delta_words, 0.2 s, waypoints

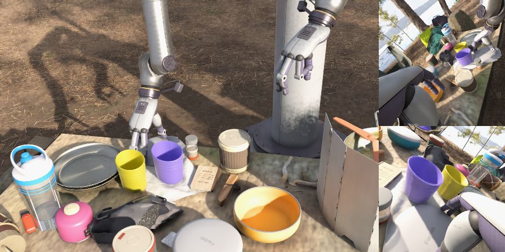R -165 712 1031, 10 99 2, -48 7 -87, 106, tips 16 -12 136, 28 116 137, 5 116 138, -11 30 88. L 238 491 968, 0 100 1, 78 -1 62, 81, tips 17 -3 137, 27 -100 138, 6 -100 138, -11 -31 88. Camera 735, -4 53 85, 100 8 0

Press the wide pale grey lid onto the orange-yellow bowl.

R up 11 tipaway 0 close 10t500512501i500497501m500489500r500500499 L left 5 down 3 away 2 tipleft 1 close 19t500488500i499511500m500511500r500500500
